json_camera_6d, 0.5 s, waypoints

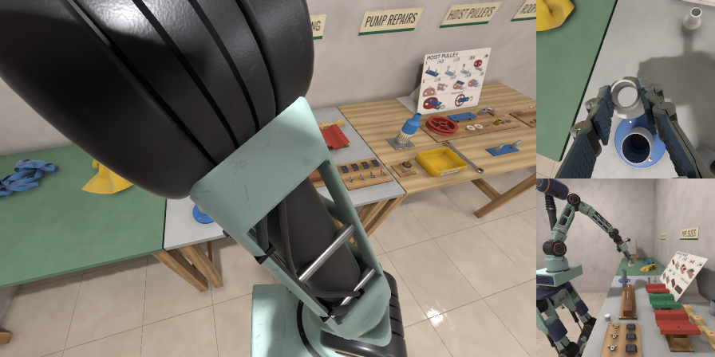R -268 -41 672, -39 23 89, 71 -54 45, 31. Base. Camera 691, 0 -63 -78
{"arm": {"position": [-0.268, -0.041, 0.672], "rotation": [-0.588, -0.807, -0.047, 0.710, -0.544, 0.448], "gripper": 0.031}, "base": [0.000, 0.000, 0.000]}

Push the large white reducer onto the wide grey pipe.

{"arm": {"position": [-0.226, 0.014, 0.645], "rotation": [-0.598, -0.800, -0.039, 0.704, -0.548, 0.452], "gripper": 0.001}, "base": [0.000, 0.000, 0.000]}
